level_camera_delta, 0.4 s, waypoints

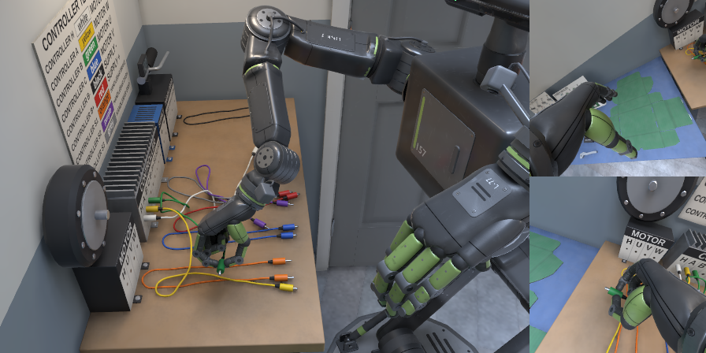R -98 691 594, -1 91 -41, -100 -1 2, 2, tips 18 34 107, 18 56 108, 6 45 63, -10 43 55, -23 42 50. L 167 403 333, 0 100 0, 96 0 26, 96, tips 15 12 123, 21 -106 124, 4 -106 125, -13 -107 122, -28 -104 102. Base. Camera 1634, -1 63 78, 100 2 0

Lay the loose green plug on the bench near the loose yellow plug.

R508578469499477499498t502519488i505481485m500501499r500501500l500500500 L500500500t500500500 B500500500
